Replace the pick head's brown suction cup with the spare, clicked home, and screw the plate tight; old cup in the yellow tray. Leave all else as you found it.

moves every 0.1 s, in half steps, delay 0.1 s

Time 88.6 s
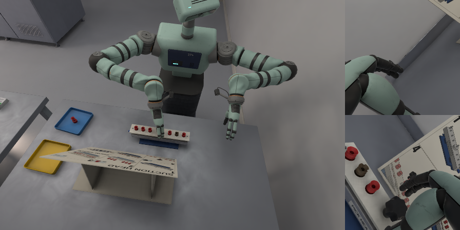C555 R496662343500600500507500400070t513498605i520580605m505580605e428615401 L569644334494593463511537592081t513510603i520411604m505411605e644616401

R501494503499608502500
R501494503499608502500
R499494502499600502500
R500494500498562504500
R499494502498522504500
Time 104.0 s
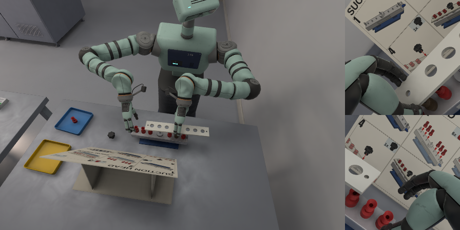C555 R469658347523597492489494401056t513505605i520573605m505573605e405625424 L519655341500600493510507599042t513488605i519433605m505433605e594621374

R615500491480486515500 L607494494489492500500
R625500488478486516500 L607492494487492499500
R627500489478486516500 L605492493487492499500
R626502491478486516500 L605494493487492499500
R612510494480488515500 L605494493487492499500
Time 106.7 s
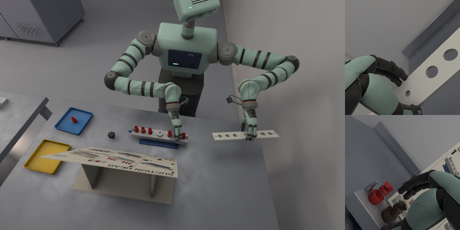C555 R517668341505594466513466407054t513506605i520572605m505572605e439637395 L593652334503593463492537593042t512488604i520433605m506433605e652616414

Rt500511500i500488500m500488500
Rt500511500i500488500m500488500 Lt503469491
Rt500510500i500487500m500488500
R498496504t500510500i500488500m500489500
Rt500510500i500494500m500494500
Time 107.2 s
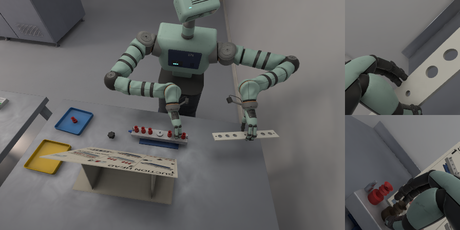C555 R517668341505594466513466407023t513520605i520556606m505556606e439637395 L593652334503593463492537593042t512488604i521433606m506433605e652616414

Rt500502499i500499499m500499499
Rt500508497i499495498m500496498
Rt501509497m500495498
Rt501511497i499493499m500493498
Rt501511497
Rt501512496i499493498
Rt501514496m500493497 Lt504469491i498515497
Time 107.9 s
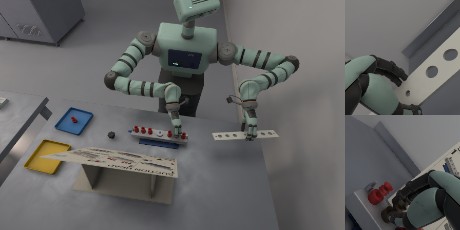C555 R517668341505594466513466407011t513525604i520548606m505549605e439637395 L593652334503593463492537593042t512488604i521433606m506433605e652616414

Rt501515496i498492497
hold
Rt501517495i498492497m499492496
Rt501518494i498491497m499491496
hold
Rt502519493i498490496m500490495
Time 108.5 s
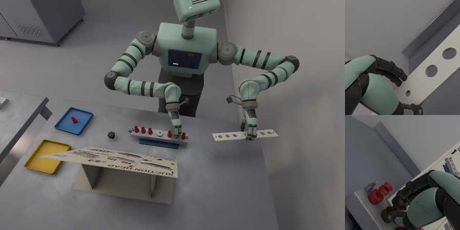C555 R517668341505594466513466407010t513526604i520548606m505549605e439637395 L593652334503593463492537592042t514488605i520433605m506433605e652616414

R497488501t502520492i498489495
R497478501t502521492m499489495
R498462504
R498452504t502524491m499490495
R499448502
R499450502
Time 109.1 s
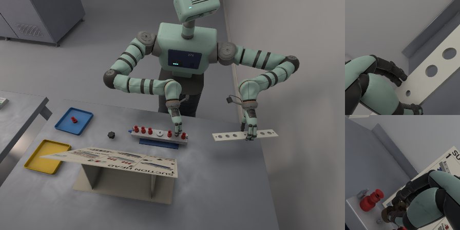C555 R517661341505594466513466407009t513526604i520547605m504547605e439633395 L593652334503593463492537592042t514488605i520433605m506433605e652616414

R497468503t502522491
R497488503t502521492i498490496m500491495
Rt502520493i498491497m500492496
Rt502519493
R497496503t501515495i499493498m499493497
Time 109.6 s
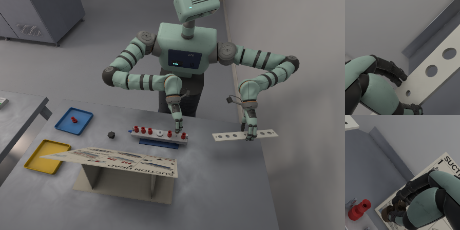C555 R517655341505594466513466407009t513526604i520548605m506548605e439629394 L593652334503593463492537593042t514488605i520433605m506433605e652616414

R478494501498504499500t500512496i499494498m499495498
R452492499498508499500t500511497
R424492495498510499500
R402492495496514500500e436494538
R389492494496516500500t501514495m500494497e430492546
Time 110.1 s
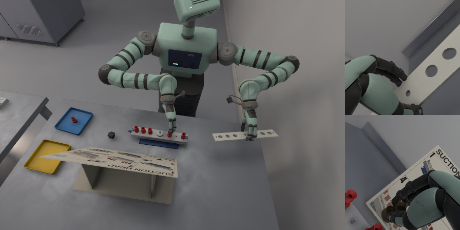C555 R507654340503594465508465407010t513526605i520548605m505548605e432629398 L593652334503593463492537593042t514488605i520433605m506433605e652616414

R385494494496518498500t501516495i498493498m500493497e431494553
R383494493496518500500t502518494i498492497e436494557
R381494492496518500500t502521493i498490496m500491496e442492560
R381498492496518500500e449494558
R384500491496518500500t502519493e453492558
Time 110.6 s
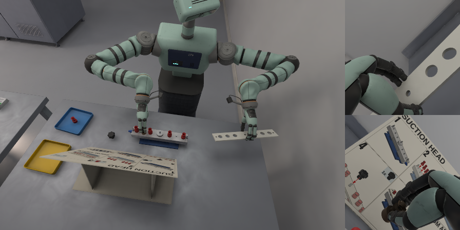C555 R476653337498592461493461408009t513526604i520548606m505548605e413627413 L592652334503593463492537592042t514488605i520433605m506433605e652616414

R384500491497518501500t501518493i498491496
R384500491497518503500t501516494i498492497m499492496
R383502493495518502500t501515495i498493498m499493497
R383504493496518500500 Lt501469491m499515496
R384506491497518501500t502517494i498491497m499492496
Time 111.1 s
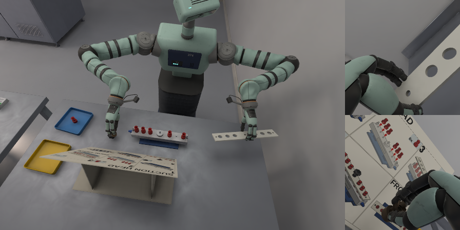C555 R440654334490590458477457413009t513526604i520548606m505548605e401624432 L592652334503593463492537593042t514488605i520433605m506433605e652616414

R386508492497518503500 L499496502
R386508492497518503500t501516495i499492497m500493497e489496526
R386510492497518503500m500493497e493492521 Le496498498
R386512492497518501500e496504509
R386510492497518503500e498508504
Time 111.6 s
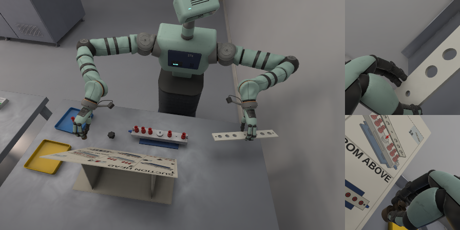C555 R408657331482589458463454419009t513526604i521548606m505548605e398623439 L592652334503593463492537592042t512488604i520433605m505433605e652616414

R392514493497516503500
R401512492497516503500
R422512495497514501500t501514495i498493497m500494497
R444506498499510502500
R472502499
